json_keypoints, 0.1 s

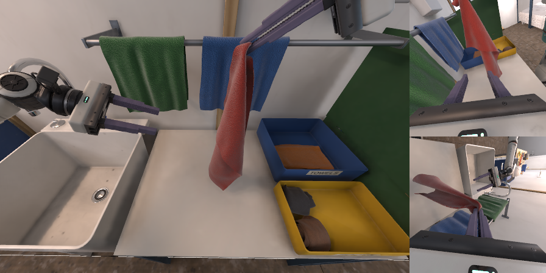R 462 -85 1297, 29 74 -61, 22 57 79, 4. L 465 150 1109, 17 -89 -43, -96 -4 -28, 60. Base. Head 0 45. Camera 151 0 1358, 71 0 -71, 0 -100 0
{"right": {"points": [426.9, -173.5, 1370.4, 459.3, -91.8, 1287.8, 464.6, -78.3, 1306.7]}, "left": {"points": [444.9, 256.0, 1160.7, 426.8, 147.9, 1097.4, 503.5, 151.5, 1120.0]}, "base": [0.0, 0.0, 0.000], "head": [0.000, 0.787]}

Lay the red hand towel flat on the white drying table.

{"right": {"points": [435.3, -175.8, 1371.1, 456.8, -90.1, 1289.3, 459.7, -78.2, 1305.1]}, "left": {"points": [445.8, 256.0, 1156.2, 422.5, 145.7, 1098.6, 500.4, 148.8, 1117.1]}, "head": [0.002, 0.787]}
